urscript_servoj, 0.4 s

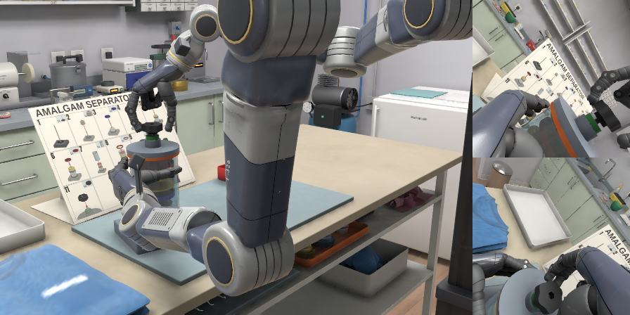R joints 23 72 -74 76 61 -65 13, 603 -33 264, 0 -1 -100, 81 59 -1, 47, tips 15 16 125, 24 77 126, 6 77 125, -10 41 63, -22 39 56. L joints -15 14 4 59 133 -30 -42, 600 -16 180, 34 -93 11, -94 -34 0, 96, tips 15 18 120, 21 -110 122, 4 -112 122, -12 -113 118, -28 -110 98. Torso joints 736. Base. Camera -280 663 515, 65 -70 -28, -73 -68 0
servoj([0.4062, 1.2642, -1.2839, 1.3198, 1.0577, -1.1320, 0.2213]) # right
rq_move(131) # right
set_thumb([0.015, 0.016, 0.125]) # right
set_index([0.024, 0.077, 0.126]) # right
set_middle([0.006, 0.077, 0.125]) # right
set_ring([-0.010, 0.041, 0.063]) # right
set_little([-0.022, 0.039, 0.056]) # right
servoj([-0.2556, 0.2501, 0.0632, 1.0335, 2.3149, -0.5249, -0.7338]) # left
rq_move(0) # left
set_thumb([0.015, 0.018, 0.120]) # left
set_index([0.021, -0.110, 0.122]) # left
set_middle([0.004, -0.112, 0.122]) # left
set_ring([-0.012, -0.113, 0.118]) # left
set_little([-0.028, -0.110, 0.098]) # left
set_torso([0.736])
set_base([0.000, 0.000, 0.0000])

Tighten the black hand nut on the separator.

servoj([0.2979, 1.2901, -1.1293, 0.9324, 1.5559, -1.3017, -0.8552]) # right
rq_move(130) # right
set_ring([-0.010, 0.041, 0.064]) # right
set_little([-0.021, 0.039, 0.060]) # right
set_thumb([0.015, 0.018, 0.119]) # left
set_index([0.021, -0.115, 0.120]) # left
set_ring([-0.013, -0.113, 0.119]) # left
set_base([0.000, 0.000, -0.0003])
